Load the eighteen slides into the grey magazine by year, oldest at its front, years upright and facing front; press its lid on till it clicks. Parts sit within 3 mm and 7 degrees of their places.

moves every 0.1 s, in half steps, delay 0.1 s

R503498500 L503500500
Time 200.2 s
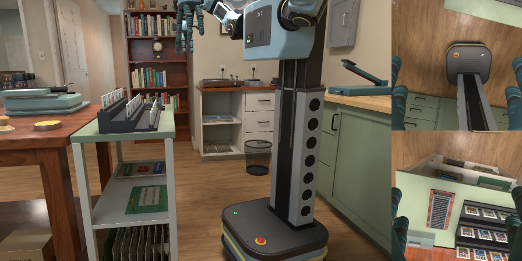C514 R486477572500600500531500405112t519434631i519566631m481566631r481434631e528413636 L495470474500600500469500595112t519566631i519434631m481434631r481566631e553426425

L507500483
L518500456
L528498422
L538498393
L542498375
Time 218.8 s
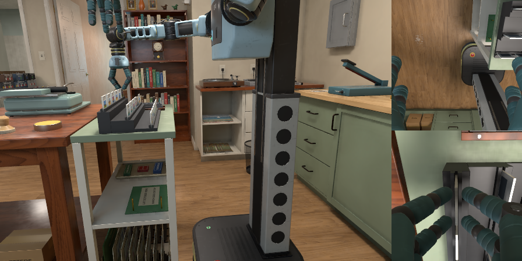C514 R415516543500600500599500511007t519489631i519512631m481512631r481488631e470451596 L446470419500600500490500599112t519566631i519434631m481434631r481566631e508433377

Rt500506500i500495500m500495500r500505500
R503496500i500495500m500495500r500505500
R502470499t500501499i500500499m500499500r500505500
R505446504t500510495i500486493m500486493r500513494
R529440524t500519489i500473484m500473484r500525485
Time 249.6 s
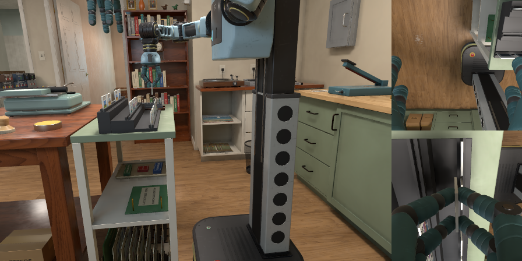C514 R450514539500600499600501510000t518494630i519506631m481506631r481494630e481453607 L446470419500600500490500599112t519566631i519434631m481434631r481566631e508433377

R478526630
R480526631
R480526629
R482520607
R487516580
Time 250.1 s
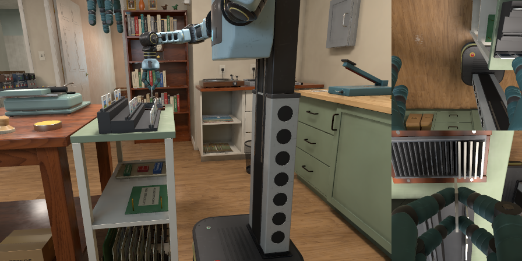C514 R445519568500600499600500510000t518494630i519506631m481506631r481494630e501454618 L446470419500600500490500599112t519566631i519434631m481434631r481566631e508433377

R494508543
R498504518
hold
hold
hold
hold
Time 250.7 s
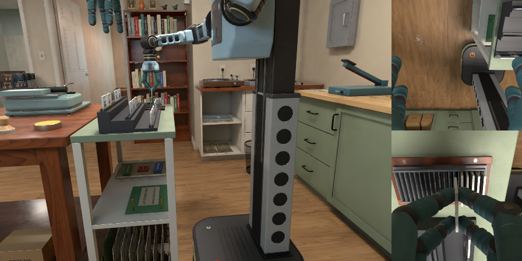C514 R444521576500600500600500510000t518494630i519506631m481506631r481494630e505454620 L446470419500600500490500599112t519566631i519434631m481434631r481566631e508433377

R502498499500498500500
R503498498
hold
hold
R502498499
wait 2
R502520499499502496500
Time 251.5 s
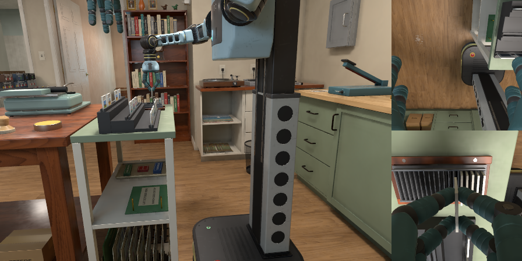C514 R444521575500600500599500511000t518494630i519506631m481506631r481494630e505454620 L446470419500600500490500599112t519566631i519434631m481434631r481566631e508433377

R501538502498502494500
R501546502
R503538500
R503526500500500500500t500521488
R503516500
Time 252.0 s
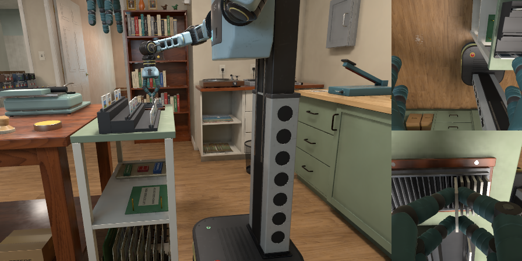C514 R444529575503600499599497510000t518494630i519506631m481506631r481494630e503455619 L446470419500600500490500599112t519566631i519434631m481434631r481566631e508433377

R502508499
R502504499
hold
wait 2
Rt500511495i500481490m500481490r500518490
R502500499t501500500i500500501m500500501r500499500
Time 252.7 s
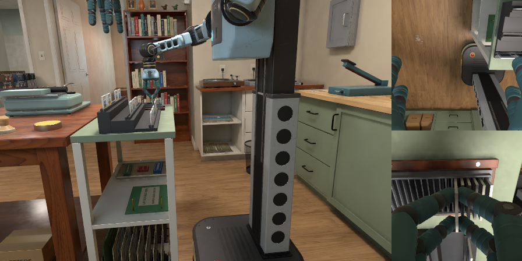C514 R444530576503600499599497510000t518493630i519506631m481506631r481494630e503456619 L446470419500600500490500599112t519566631i519434631m481434631r481566631e508433377

Rt500498500i500502500m500502500r500498500
R503496498t500496500i500504500m500504500r500496500
R506482484t500493500i500509499m500508499r500493500
R509468464t500492500i500509499m500508499r500493500
R513466428t500496500i500506499r500495500e466492490
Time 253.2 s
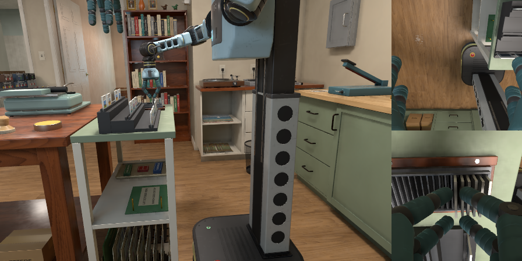C514 R444529574503600499599497510009t519487631i519512631m481512631r481487631e503456619 L446470419500600500490500599112t519566631i519434631m481434631r481566631e508433377

R517474395i500502500m500503500e443494479
R519486374e422496465
R522494367501500502500
R522498365
R524500364
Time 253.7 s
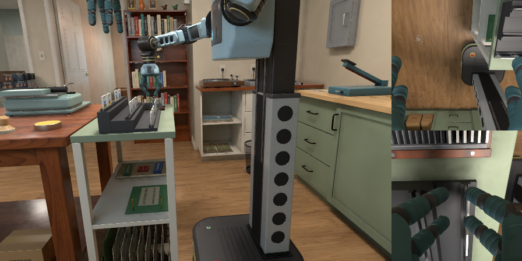C514 R448525550502600500599498510016t519484631i519516631m481516631r481484631e490455614 L446470419500600500490500599112t519566631i519434631m481434631r481566631e508433377

R522502365
R522502365498500501500
R522502365e416510400
R524502364e423504393
R522500365
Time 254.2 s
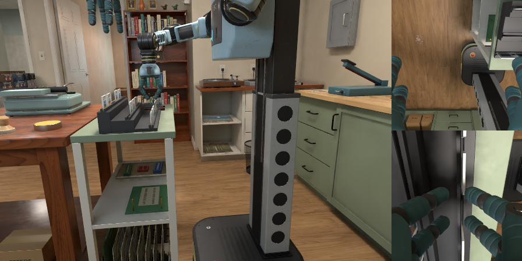C514 R453525520501600501600499510015t519484631i519516631m481516631r481484631e470457595 L446470419500600500490500599112t519566631i519434631m481434631r481566631e508433377

R522500365497500502500
R522502365
R523506369
R520510389498500501500
R515512416
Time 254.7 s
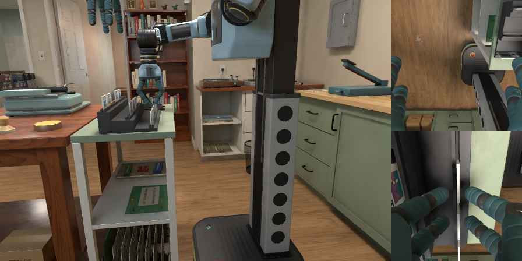C514 R458526490501600501600499510015t519484631i519516631m481516631r481484631e458459568 L446470419500600500490500599112t519566631i519434631m481434631r481566631e508433377

R510510452
hold
hold
hold
hold
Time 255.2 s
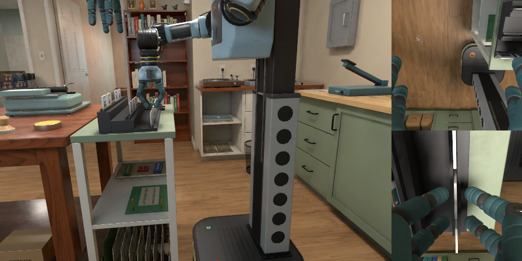C514 R459528481500600500600500510015t519484631i519516631m481516631r481484631e456461557 L446470419500600500490500599112t519566631i519434631m481434631r481566631e508433377

hold
hold
R500500503
hold
R501500504
hold
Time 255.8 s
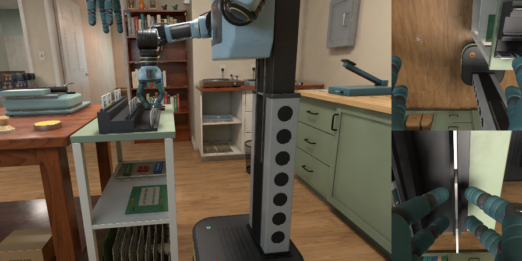C514 R459528481500600500600500510015t519484631i519516631m481516631r481484631e456461557 L446470419500600500490500599112t519566631i519434631m481434631r481566631e508433377

hold
R501498502
hold
R501508502t500504500i500495500m500495500r500505500
R502526503
R502534503i500495500m500495500
R501526502t500504500i500495500m500495500r500505500
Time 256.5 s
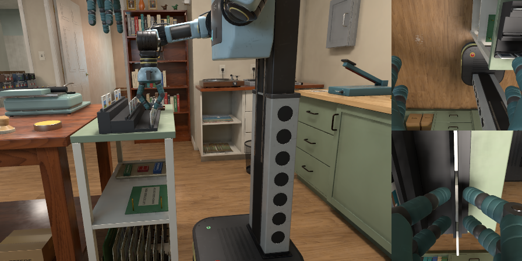C514 R459530482501600500600499510010t519487631i519513631m481514631r481487631e457462557 L446470419500600500490500599112t519566631i519434631m481434631r481566631e508433377

R501514502t500504500i500495500m500495500r500505500
Rt500504500i500495500m500495500r500505500
R501484502t500504500i500495500m500495500r500505500
R501456502t500503499i500493497m500493497r500507497
R501424502t500512493i500479488m500480488r500520488
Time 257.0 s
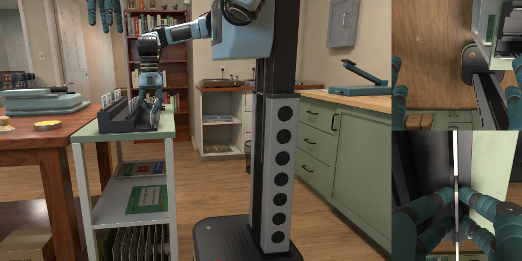C514 R459533481500600500600500510001t519491631i519508632m481508632r481492632e457464557 L446470419500600500490500599112t519566631i519434631m481434631r481566631e508433377

R502400503t500520487i500468477m500469478r500531478
R499398523501498502500t500522486i500467475m500467475r500533475
R493412556i500468476m500468476r500532476
R487442590
R483476615t500520488
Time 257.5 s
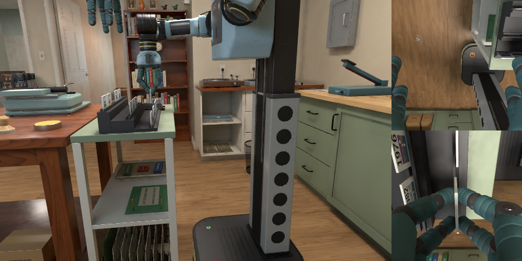C514 R458514485499600500599501510000t519493629i519506630m481506630r481494630e456455562 L446470419500600500490500599112t519566631i519434631m481434631r481566631e508433377

R479500627
R478512630
R480514631
R480514631e567498614
R481514633e576496605
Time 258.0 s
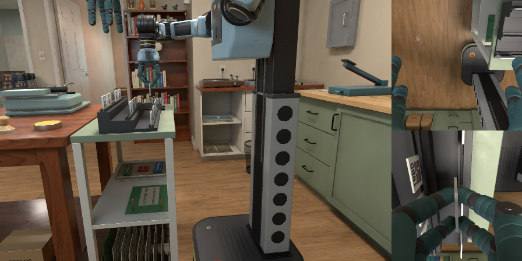C514 R453512511499600499599501511000t519493629i519506630m481506630r481494630e464454587 L446470419500600500490500599112t519566631i519434631m481434631r481566631e508433377

R480516631
R480514631
R481516630502500499500
R481514630
R480514631
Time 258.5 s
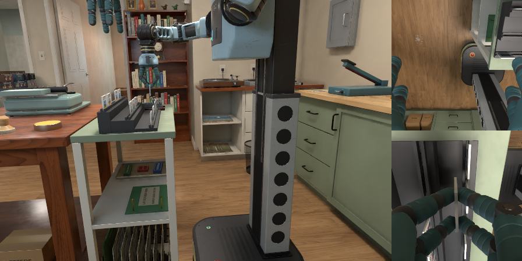C514 R448515540500600499599500511000t519493629i519506630m481506630r481494630e483454609 L446470419500600500490500599112t519566631i519434631m481434631r481566631e508433377

R480514631
R480516631
R484518616
R487520590
R492518555
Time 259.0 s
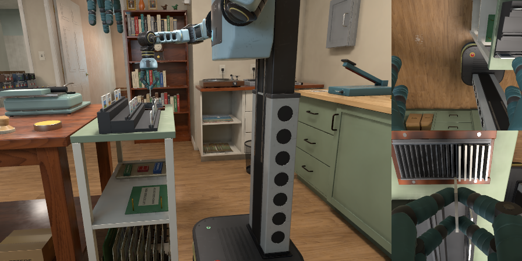C514 R443519568500600499599500511000t519493629i519506630m481506630r481494630e501454618 L446470419500600500490500599112t519566631i519434631m481434631r481566631e508433377

R497512527
hold
hold
hold
hold
hold
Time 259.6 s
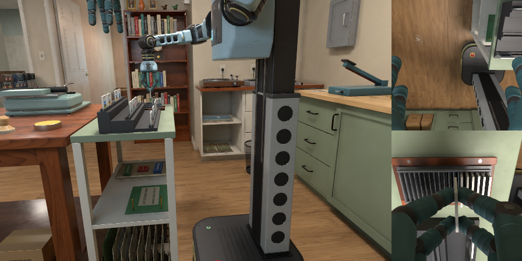C514 R442521576500600500599500511000t519493629i519506630m481506630r481494630e504454619 L446470419500600500490500599112t519566631i519434631m481434631r481566631e508433377

R502498496
hold
hold
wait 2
R503520498499502498500
R503538498499504496500
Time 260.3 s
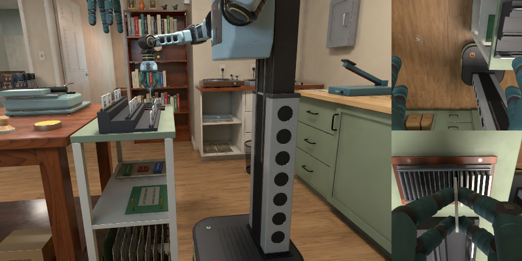C514 R442521575500600500599500511000t519493629i519506630m481506630r481494630e503454619 L446470419500600500490500599112t519566631i519434631m481434631r481566631e508433377

R503544500
R501538502
R503526500
R503518500
hold
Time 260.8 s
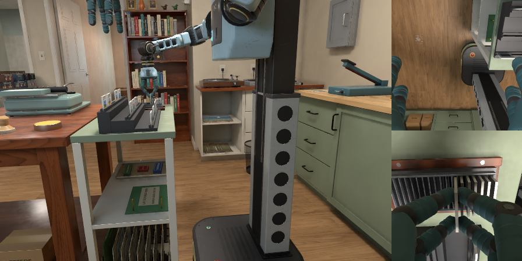C514 R442529575502600500600498509000t519493629i519506630m481506630r481494630e501456619 L446470419500600500490500599112t519566631i519434631m481434631r481566631e508433377

hold
R502500499
hold
hold
hold
